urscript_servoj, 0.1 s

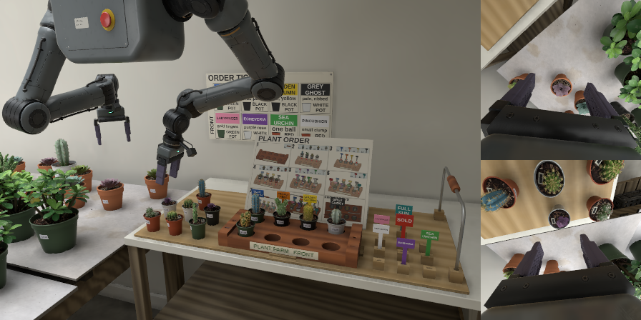R joints 49 9 -105 99 -55 -39 69, 208 90 161, -4 27 -96, -99 -14 0, 72. L joints -35 6 9 138 37 -107 16, 213 346 272, 0 0 -100, -82 58 0, 94. Torso joints 712. Base. Camera -712 -786 567, 82 51 -27, 52 -85 -3
servoj([0.8620, 0.1515, -1.8256, 1.7319, -0.9671, -0.6775, 1.2029]) # right
rq_move(61) # right
servoj([-0.6092, 0.1074, 0.1540, 2.4071, 0.6371, -1.8690, 0.2727]) # left
rq_move(0) # left
set_torso([0.712])
set_base([0.000, 0.000, 0.0000])

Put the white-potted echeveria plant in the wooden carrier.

servoj([0.8512, 0.1516, -1.8372, 1.7092, -0.9356, -0.6761, 1.1714]) # right
